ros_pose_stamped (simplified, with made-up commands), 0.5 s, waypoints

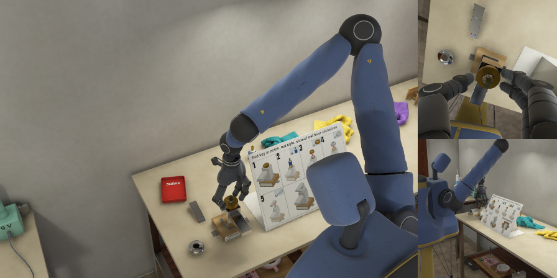R 536 -13 155, -1 0 -100, 17 -99 0, 54, tips 0 -39 176, 15 38 177, -15 38 178. Camera -303 623 1316, 64 -42 -64, -56 -83 -2
pose: {position: {x: 0.5361, y: -0.0128, z: 0.1550}, orientation: {x: -0.996, y: -0.084, z: 0.003, w: 0.001}}
gripper: {position: 0.0545}
thumb: {thumb_x: 0.0000, thumb_y: -0.0392, thumb_z: 0.1761}
index: {index_x: 0.0152, index_y: 0.0376, index_z: 0.1774}
middle: {middle_x: -0.0152, middle_y: 0.0380, middle_z: 0.1778}

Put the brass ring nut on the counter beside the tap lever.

pose: {position: {x: 0.5393, y: -0.0124, z: 0.1537}, orientation: {x: -0.996, y: -0.085, z: 0.001, w: -0.002}}
gripper: {position: 0.0269}
thumb: {thumb_x: 0.0000, thumb_y: -0.0294, thumb_z: 0.1771}
index: {index_x: 0.0152, index_y: 0.0291, index_z: 0.1784}
middle: {middle_x: -0.0152, middle_y: 0.0294, middle_z: 0.1788}
